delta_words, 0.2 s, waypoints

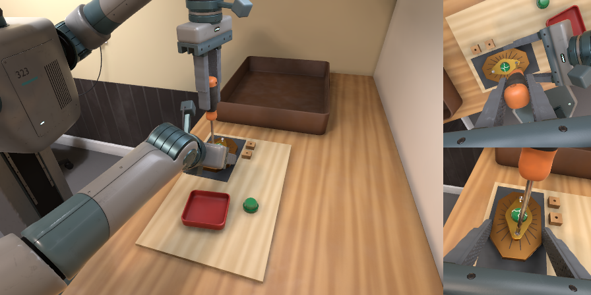R -28 427 561, 24 63 74, 95 0 -31, 88. L -33 264 556, 0 100 0, -50 0 -87, 33. Base. Camera 1256, -1 58 81, 100 2 0

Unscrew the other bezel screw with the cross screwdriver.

R up 1 away 1 tipaway 1 close 10 L right 2 away 2 cw 60 close 33 B499499500
